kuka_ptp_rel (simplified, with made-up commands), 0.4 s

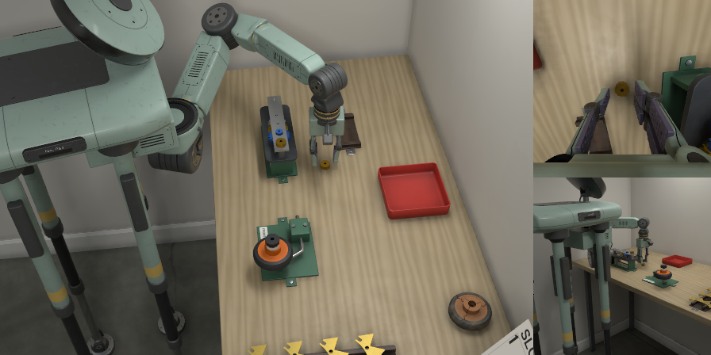R joints -59 109 76 124 66 91 41, 595 -48 42, 0 1 -100, -95 31 1, 40. Torso joints 544. Base. Camera 122 -1267 1337, 17 67 -72, 96 -29 -4

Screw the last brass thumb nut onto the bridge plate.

PTP_REL {A1 0.07, A2 -0.21, A3 0.48, A4 0.21, A5 0.43, A6 -0.33, A7 -0.11}
